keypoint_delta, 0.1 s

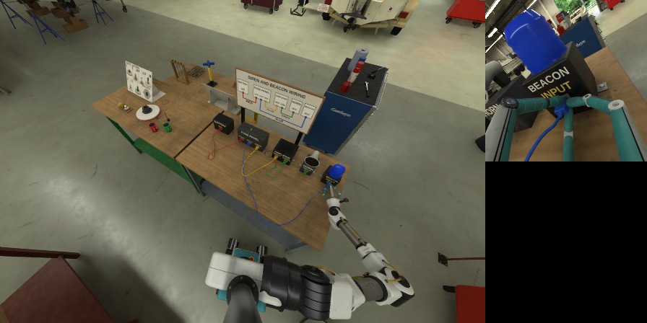R 624 1077 493, 23 25 94, 36 88 -32, 6, tips 0 -10 196, 4 4 195, -8 10 199. Base. Camera 1124, 0 84 54, 100 1 0

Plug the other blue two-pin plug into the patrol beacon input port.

R500500499499495501502503498t500498500i500500500m500500500 B500500500
